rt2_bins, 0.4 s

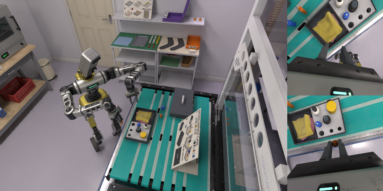R 531 48 178, 30 26 -92, 66 -75 0, 20. L 425 240 182, 26 1 -97, -17 -98 -5, 40. Base. Camera 1404 -247 1370, -60 36 -71, 55 84 -4

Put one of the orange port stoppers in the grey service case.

0 151 171 92 127 128 125 220 128 128 128 128 128 128 163 128 128 128
